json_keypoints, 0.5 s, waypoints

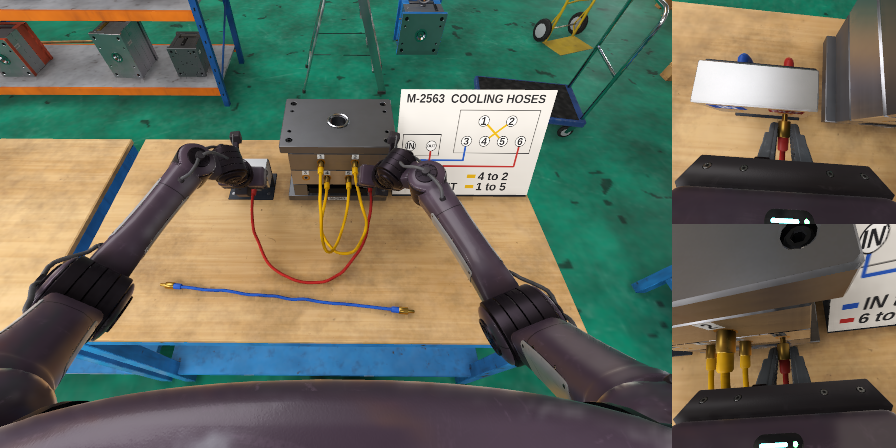R 683 -95 931, 53 15 -84, 0 -98 -17, 17. L 687 231 917, 47 0 -88, -1 -100 0, 17. Base. Head 0 56. Camera 125 1 1569, 56 0 -83, 0 -100 0
{"right": {"points": [620.2, -113.1, 1031.7, 683.3, -77.1, 934.4, 683.4, -113.2, 928.0]}, "left": {"points": [630.6, 231.2, 1022.5, 686.9, 212.7, 916.5, 687.2, 249.5, 916.6]}, "base": [0.0, 0.0, 0.000], "head": [0.002, 0.979]}

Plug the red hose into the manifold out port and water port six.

{"right": {"points": [636.1, -112.9, 1032.2, 699.5, -84.7, 933.8, 699.6, -104.8, 930.2]}, "left": {"points": [646.3, 231.1, 1023.8, 703.4, 220.8, 918.2, 703.5, 240.8, 918.2]}, "base": [-0.1, 0.0, 0.000]}
